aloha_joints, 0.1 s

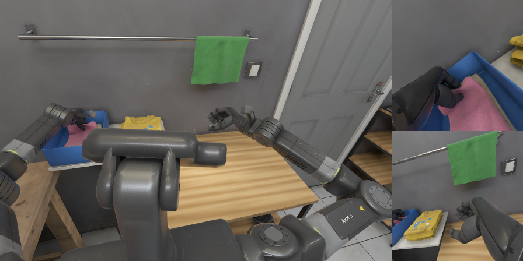R joints 73 81 -50 124 68 -38 84, 505 -246 319, 41 72 -55, 91 -30 28, 35, tips 15 22 125, 21 72 125, 4 71 125, -13 72 122, -27 74 109. L joints 93 31 -78 54 58 -47 29, 773 270 177, 29 0 -96, -96 0 -29, 5, tips 15 -36 124, 20 -55 127, 4 -57 126, -13 -57 123, -30 -60 110. Torso joints 234. Base. Camera -91 -10 731, 78 -23 -58, -24 -97 6
[1.616, 0.549, -1.359, 0.934, 1.020, -0.825, 0.505, 0.05, 0.015, -0.036, 0.124, 0.020, -0.055, 0.127, 0.004, -0.057, 0.126, -0.013, -0.057, 0.123, -0.030, -0.060, 0.110, 1.274, 1.415, -0.865, 2.163, 1.178, -0.657, 1.474, 0.36, 0.015, 0.022, 0.125, 0.021, 0.072, 0.125, 0.004, 0.071, 0.125, -0.013, 0.072, 0.122, -0.027, 0.074, 0.109, 0.234, 0.000, 0.000, 0.000]

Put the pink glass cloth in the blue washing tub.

[1.616, 0.550, -1.359, 0.934, 1.019, -0.825, 0.506, 0.43, 0.015, -0.017, 0.124, 0.021, -0.076, 0.126, 0.005, -0.074, 0.125, -0.013, -0.070, 0.122, -0.028, -0.075, 0.110, 1.274, 1.415, -0.865, 2.163, 1.178, -0.657, 1.474, 0.37, 0.015, 0.021, 0.124, 0.022, 0.073, 0.125, 0.004, 0.072, 0.125, -0.013, 0.072, 0.122, -0.027, 0.073, 0.109, 0.234, 0.000, 0.000, 0.000]
